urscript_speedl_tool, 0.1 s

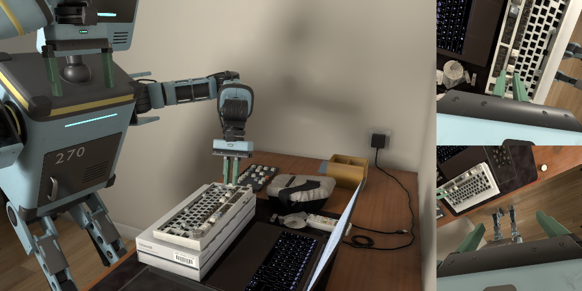R -281 103 737, 1 100 0, -61 0 -79, 110. L 27 427 964, -9 95 -28, -92 3 40, 15. Base. Camera 1319, -1 31 95, 100 2 0

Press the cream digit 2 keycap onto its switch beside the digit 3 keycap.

speedl(in_tool([0.000, 0.000, 0.000, 0.00, 0.00, 0.00]), a=5) # right
rq_move(0) # right
speedl(in_tool([0.000, -0.001, 0.015, -0.01, 0.02, 0.08]), a=5) # left
rq_move(224) # left
set_base([0.000, 0.000, 0.00])
